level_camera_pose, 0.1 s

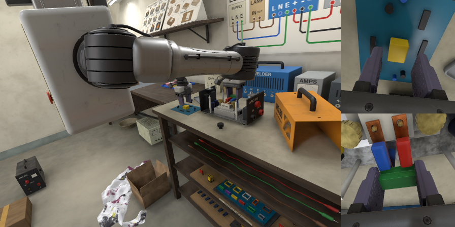R 277 307 882, 0 100 0, -60 0 80, 43. L 31 348 1026, 0 100 0, 80 0 59, 42. Base. Camera 395, -6 37 93, 99 16 0
R569577471500600500440500580043 L508587506500600500580500559042 B500500500

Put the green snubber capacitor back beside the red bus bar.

R569577470500600500440500580058 L508591506500600501581499559042
